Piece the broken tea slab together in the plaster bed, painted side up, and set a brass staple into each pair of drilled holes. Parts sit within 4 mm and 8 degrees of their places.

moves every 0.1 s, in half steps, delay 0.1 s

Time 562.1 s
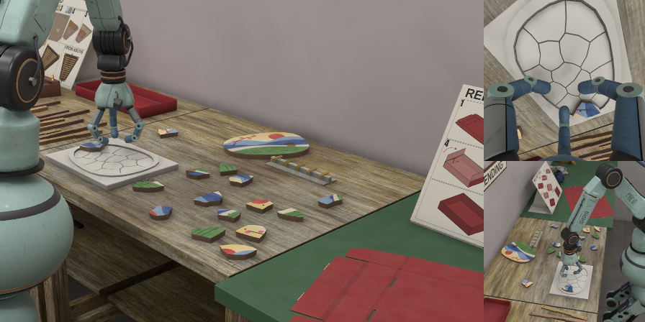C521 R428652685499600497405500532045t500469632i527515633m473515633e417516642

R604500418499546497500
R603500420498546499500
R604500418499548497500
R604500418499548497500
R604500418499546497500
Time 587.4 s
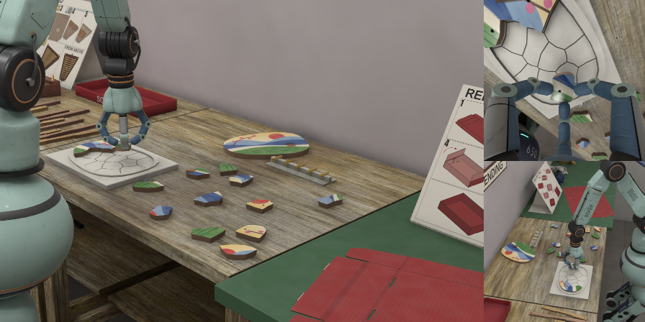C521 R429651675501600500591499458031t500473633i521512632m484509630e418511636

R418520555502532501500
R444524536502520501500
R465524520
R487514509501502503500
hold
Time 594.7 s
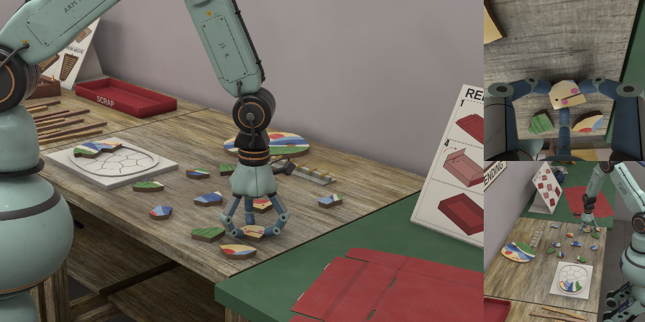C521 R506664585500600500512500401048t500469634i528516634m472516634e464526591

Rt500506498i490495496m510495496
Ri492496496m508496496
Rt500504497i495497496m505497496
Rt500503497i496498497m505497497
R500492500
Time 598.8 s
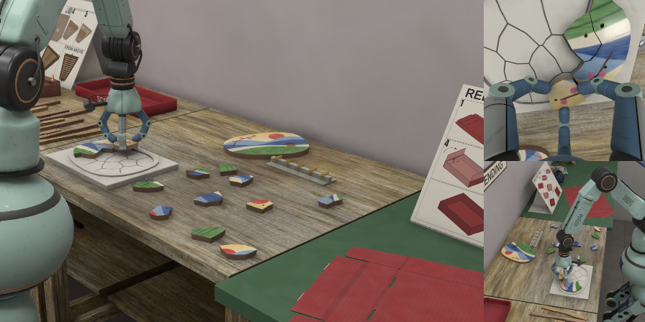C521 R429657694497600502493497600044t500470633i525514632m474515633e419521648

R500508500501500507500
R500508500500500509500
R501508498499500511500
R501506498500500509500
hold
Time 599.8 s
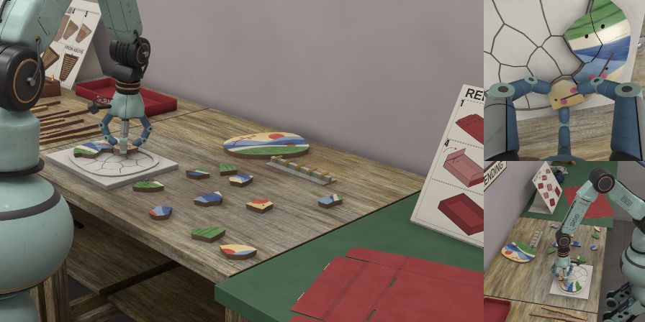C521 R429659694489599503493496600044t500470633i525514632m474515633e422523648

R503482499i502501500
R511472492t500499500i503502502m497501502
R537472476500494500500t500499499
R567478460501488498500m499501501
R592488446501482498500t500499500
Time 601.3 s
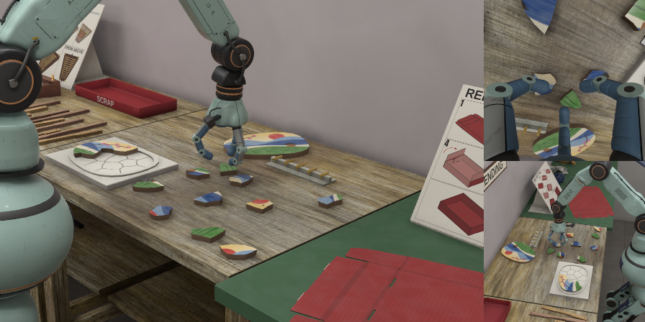C521 R494652654493600502442494581051t500467634i529517634m471517635e449523625

R613500432499472493500
R610500432500472496500
R613502432500472496500
R611502431499472493500
R607504435499474493500
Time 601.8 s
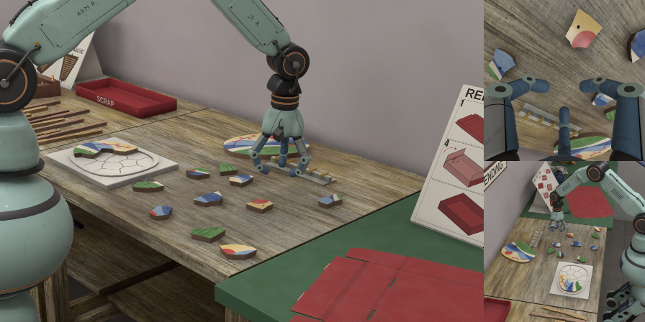C521 R525652635496600501422497563051t500467634i529517634m471517635e463532615

R593516444500478496500
R574530455500482496500
R551534470499488497500
R528528485
R509516496
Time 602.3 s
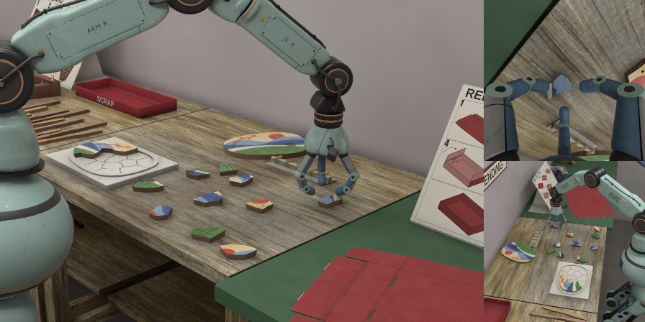C521 R546658622499600500413499549051t500467634i529517634m471517635e474548608

R503504499499500497500
hold
hold
hold
R499506502t500505498i496498498m504498498
R499512502
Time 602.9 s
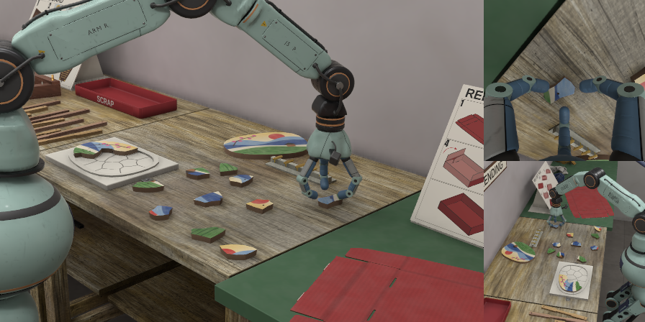C521 R546659622500600500413500549051t500467634i529517634m471517635e475549608

R498514499
R498514499503500499500i496498500m504498500
R500514500m503498500
R500512500t500498501
Rt500502501i499499500
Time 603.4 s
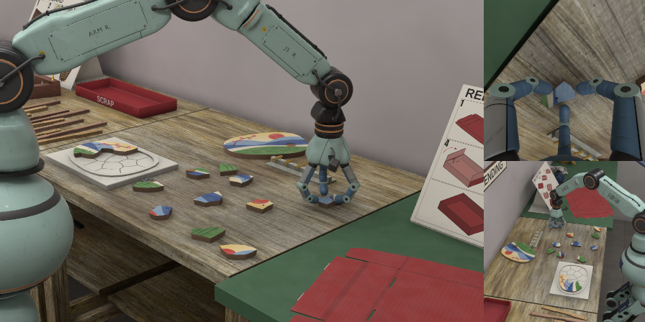C521 R546663622500600501413500549040t500471632i524514633m476514633e476551608

Rt500502500
R500500500
hold
Rt500505500i495497500m505497500
hold
hold
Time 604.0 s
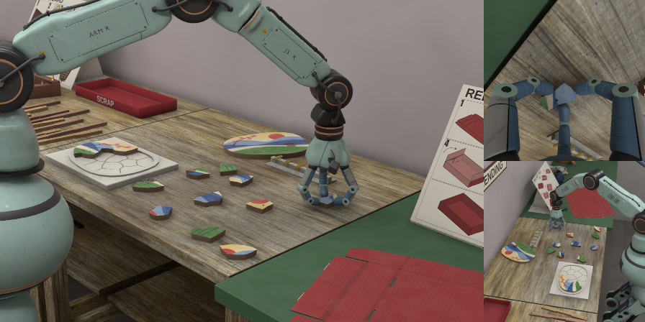C521 R546664622500600501413500549035t500474633i522513633m478513633e476552608

Rt500501500i497498500m501499500
Rt500501498i496498497m504498497
Rt500504497i493496495m507496495
Rt500506496i491495494m510494493
Ri492496495
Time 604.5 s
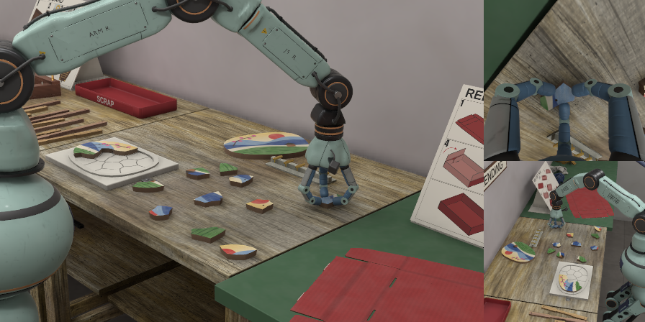C521 R546664622500600501413500549029t500476632i518510632m481511633e476552608

R500498500
R500484500
R499468502
R487446507500510500500
R467436517499526502500
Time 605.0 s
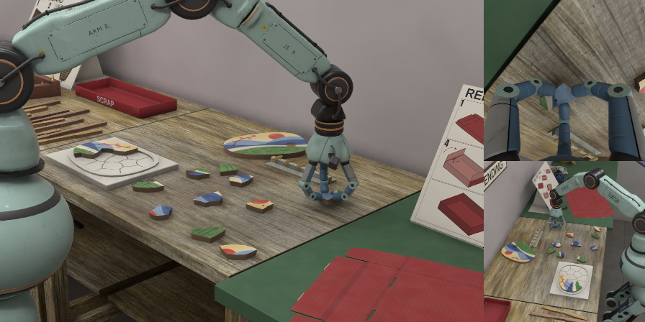C521 R546661622500600501413500549028t500476632i518510632m481511633e475549608

R433454536500542500500
R402480552500556500500
R388494558499562502500
R386500561499564502500
R387500560501564503500
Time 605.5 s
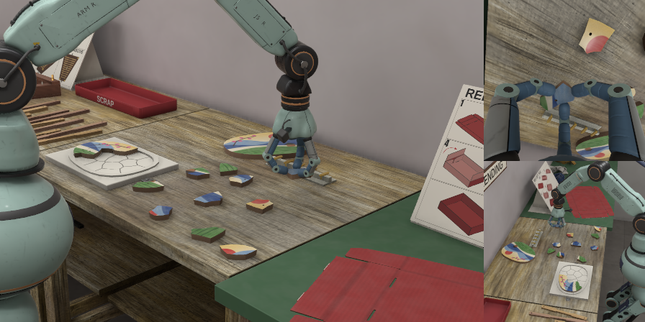C521 R526651633501600501441500580028t500476632i518510632m481511633e463531613

R384500560502566501500
R384500560502566501500
R386500561501566503500
R386498561501566503500i493496496m509493494
R389500560501564503500
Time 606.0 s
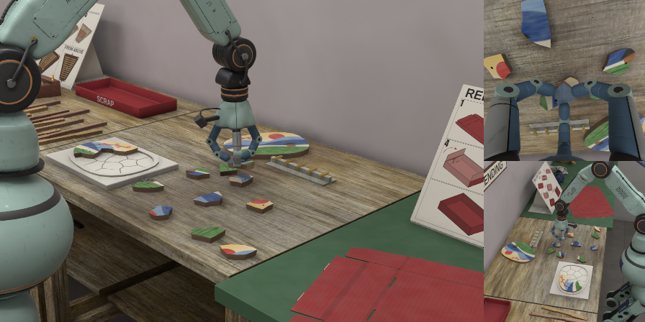C521 R494651649501600501498499600028t500476632i518510632m481511633e448520622

R387500560501564503500
R387500560499564502500
R386500561499564502500
R386500561502564501500
R384500560502566501500
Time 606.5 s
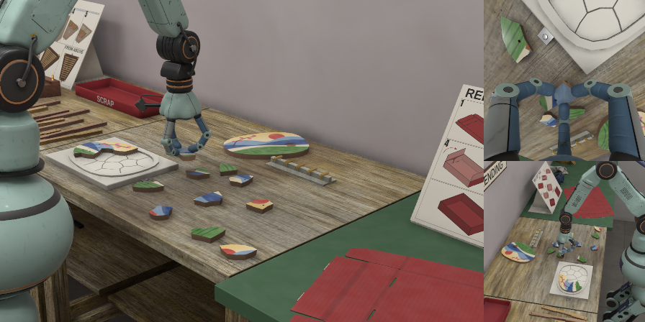C521 R463651666501600499556500583028t500476633i518510632m481511633e433515631

R384500560501566503500
R386500561501564503500
R390502559501562503500
R404510552501554503500
R419520544501542503500
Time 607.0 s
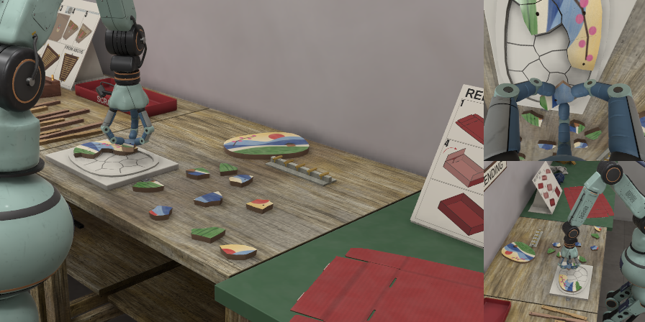C521 R432651682500600500593500536028t500476633i518510632m481511633e419514639

R444524532502526501500
R469522518
R487512507t500507496i494496497m509492494
hold
hold
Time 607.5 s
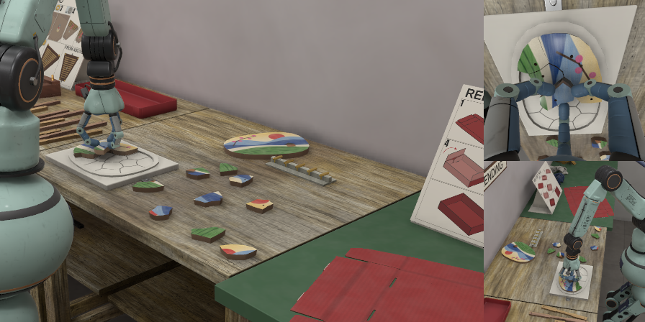C521 R419656689500600500599500516028t500476633i518510632m480511633e413518647

R500500500499502502500
hold
R502500501500500500500
hold
R500500500
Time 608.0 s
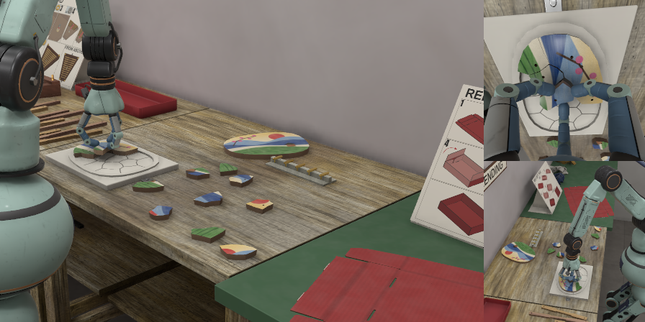C521 R419656689499600500599501515028t500476633i517510632m480510633e413518647

hold
R502502501499500502500
R503504504t500507495i495497497m509492493
R503508504501500503500
R500510500
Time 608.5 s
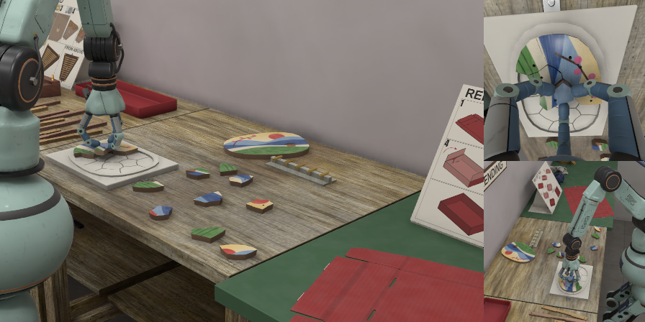C521 R419657690498600500599502516028t500476632i517510632m480510633e414519647

R499508497504500504500
R500506500510500507500
R502506501513500506500
R501506498511500505500
Ri496497498
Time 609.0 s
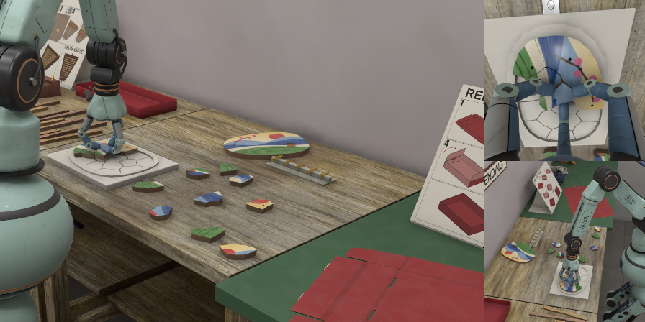C521 R419659690494600507599505516028t500476632i517510632m480510633e416519647

hold
hold
Rt500504498i498498499m505496497
Rt500501500i499500500m500500501
Rt500498500i502501500m498501500
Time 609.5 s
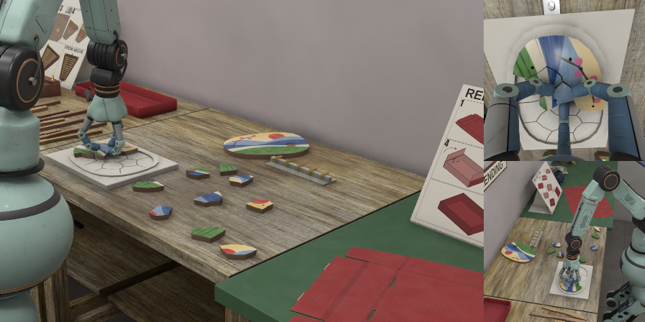C521 R419659690493599508599506516028t500476632i518509632m480511633e417519647

Rt500495500i504503500m496502500
Rt500496500i505503500
Rt500498500i504503500m497502500
Rt500501500
hold
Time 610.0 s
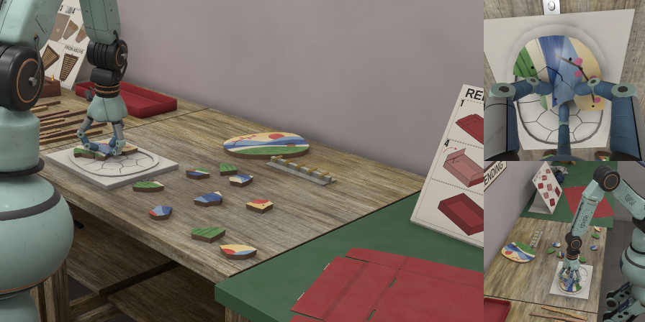C521 R419659690493599508599506516037t500472632i522513632m477513633e417519647

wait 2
R503494499
R505480498
R521470493500502500500
R549468487498506499500
R581476481496510498500
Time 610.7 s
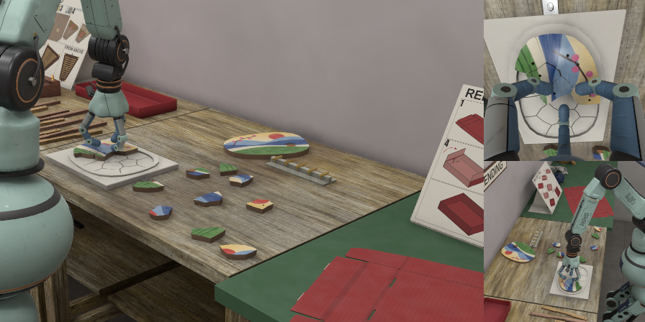C521 R421655689493599508599506515038t500473632i523513632m476513633e417517644

R608488472496514498500
R622498467495518497500
R624500466495518497500
R624500466495518497500
R624502466493518496500
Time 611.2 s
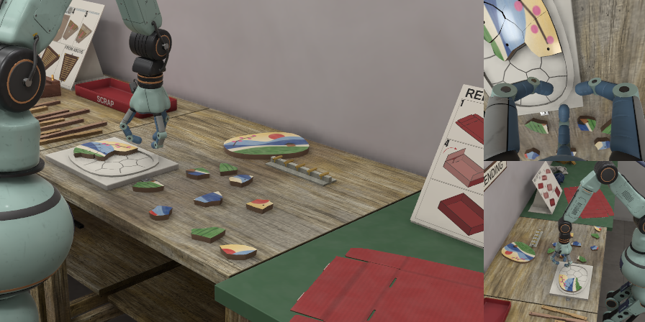C521 R449652682495600506600505502038t500473632i523513632m476513633e429517637

R624502466494518495500
R622502467496518496500
R611508471496516496500
R591524474496514496500
R567534482497510496500
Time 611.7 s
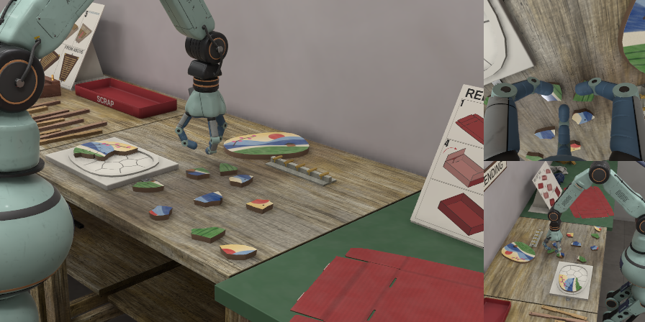C521 R483653672498600502599503485038t500473632i523513632m476513633e443524633

R540532491497506496500
R518522496
R505510498
hold
R500500500
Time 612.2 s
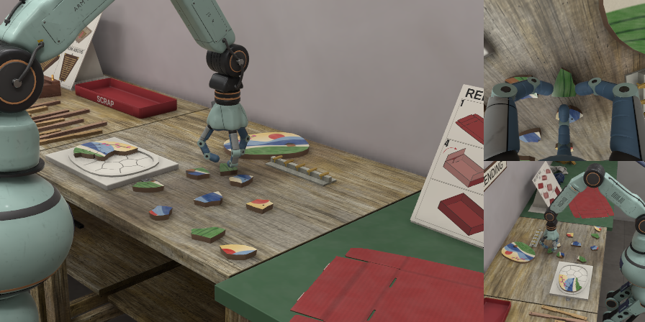C521 R493659669500600500598500480038t500473632i523513632m476513633e450531634

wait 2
R498504499t500498500i502501500m499501499
R498510499
R500514500m499501500
R500516500
R500514500
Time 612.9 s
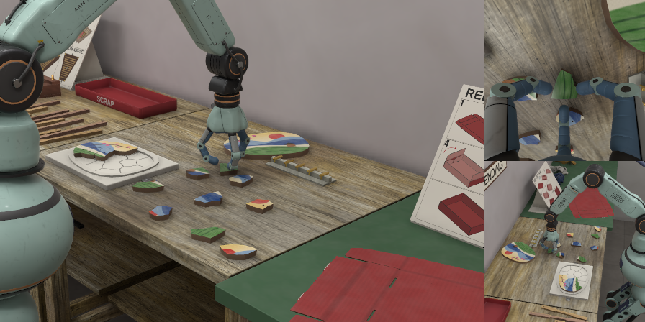C521 R493661669500600500598500480041t500471632i525514633m475514632e450532634

R500512500
R500508500
hold
hold
Rt500506500i496498500m505498500
hold
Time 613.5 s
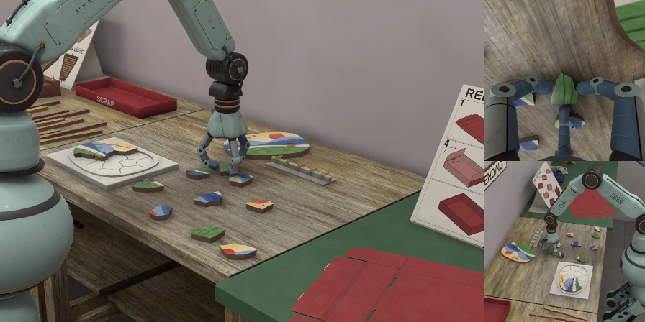C521 R493664669500600500598500480041t500471632i525514633m475514633e451533635

Ri496498500m505498500
Rt500503500i496498500m503498500
Rt500500499i498498498m502498498
Rt500501498i495497497m505497497
Ri496497497
